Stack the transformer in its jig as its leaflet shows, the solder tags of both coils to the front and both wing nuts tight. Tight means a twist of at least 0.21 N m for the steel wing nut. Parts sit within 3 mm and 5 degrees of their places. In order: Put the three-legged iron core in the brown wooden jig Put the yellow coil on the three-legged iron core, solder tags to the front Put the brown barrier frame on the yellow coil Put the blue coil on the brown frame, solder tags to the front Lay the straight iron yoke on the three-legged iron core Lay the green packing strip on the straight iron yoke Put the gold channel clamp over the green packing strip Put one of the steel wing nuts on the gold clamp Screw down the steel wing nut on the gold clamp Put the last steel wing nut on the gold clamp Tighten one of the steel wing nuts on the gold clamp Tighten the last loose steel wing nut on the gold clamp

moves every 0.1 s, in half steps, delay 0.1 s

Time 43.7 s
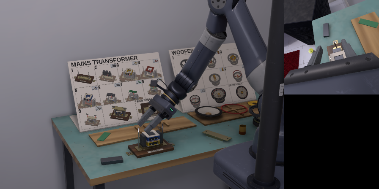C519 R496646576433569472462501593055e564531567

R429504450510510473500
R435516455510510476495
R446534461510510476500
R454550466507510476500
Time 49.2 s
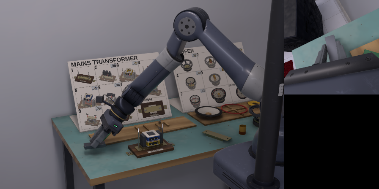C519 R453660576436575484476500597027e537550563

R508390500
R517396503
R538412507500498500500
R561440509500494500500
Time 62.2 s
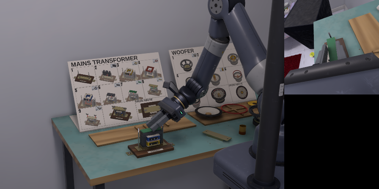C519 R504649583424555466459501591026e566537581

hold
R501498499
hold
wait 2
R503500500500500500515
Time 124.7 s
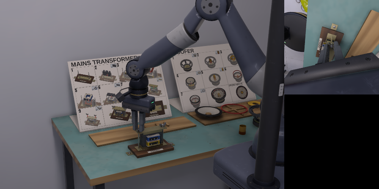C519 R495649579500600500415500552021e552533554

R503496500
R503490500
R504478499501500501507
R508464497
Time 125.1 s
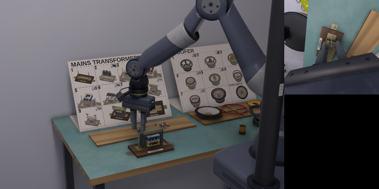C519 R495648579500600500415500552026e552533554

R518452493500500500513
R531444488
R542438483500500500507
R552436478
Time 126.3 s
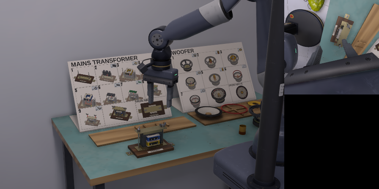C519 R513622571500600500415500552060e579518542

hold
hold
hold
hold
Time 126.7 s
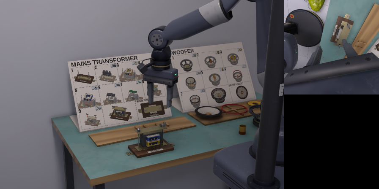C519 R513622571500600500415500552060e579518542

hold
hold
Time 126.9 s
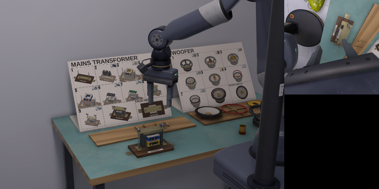C519 R513622571500600500415500552060e579518542

hold
hold
R503498500
done
